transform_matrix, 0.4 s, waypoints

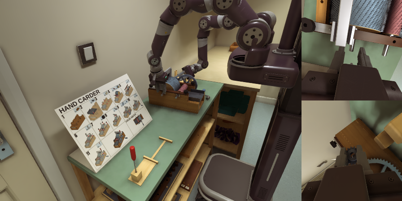R 509 -90 107, 55 76 -35, -49 -5 -87, 23. L 482 173 138, 3 -31 -95, -100 -10 0, 32. Base. Camera -5 954 581, 52 -71 -48, -83 -56 -7
right matrix: 0.675 -0.486 0.555 0.509 -0.654 -0.046 0.755 -0.090 -0.341 -0.873 -0.349 0.107; gripper: 0.023
left matrix: 0.092 -0.995 0.026 0.482 -0.945 -0.096 -0.312 0.173 0.313 0.004 -0.950 0.138; gripper: 0.032
base: 0.000 0.000 0.000

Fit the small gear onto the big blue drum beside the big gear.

right matrix: 0.677 -0.486 0.553 0.503 -0.651 -0.044 0.758 -0.088 -0.343 -0.873 -0.346 0.105; gripper: 0.000
left matrix: 0.092 -0.995 0.026 0.481 -0.945 -0.096 -0.313 0.173 0.314 0.005 -0.949 0.138
